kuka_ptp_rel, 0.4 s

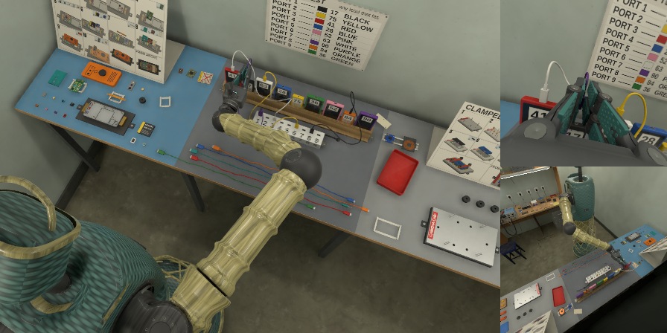R joints 91 12 53 87 -12 69 130, 959 97 994, 99 16 0, 16 -99 -1, 8. Torso joints 745. Base. Camera 183 -372 2242, 33 19 -93, 51 -86 0

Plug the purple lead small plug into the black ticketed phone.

PTP_REL {A1 -1.40, A2 -0.12, A3 -0.45, A4 -1.22, A5 -1.29, A6 -0.10, A7 0.90}
GRIP(5.1)
